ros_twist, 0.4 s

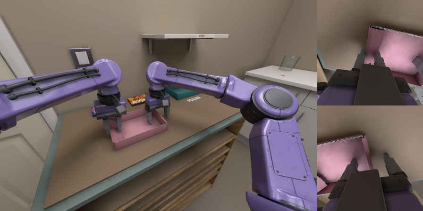R 518 -205 24, 1 -3 -100, 8 -100 3, 79. L 498 -9 46, -1 10 -99, 9 -99 -10, 30. Base. Camera 130 -36 353, 78 -34 -52, -40 -91 0

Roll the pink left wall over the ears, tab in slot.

right_twist: {linear: {x: 0.000, y: 0.000, z: 0.000}, angular: {x: 0.00, y: 0.00, z: 0.00}}
right_gripper: {position: 0.080}
left_twist: {linear: {x: 0.000, y: 0.010, z: -0.001}, angular: {x: 0.13, y: 0.00, z: 0.00}}
left_gripper: {position: 0.017}
cmd_vel: {linear: {x: 0.000, y: 0.000}, angular: {z: 0.000}}
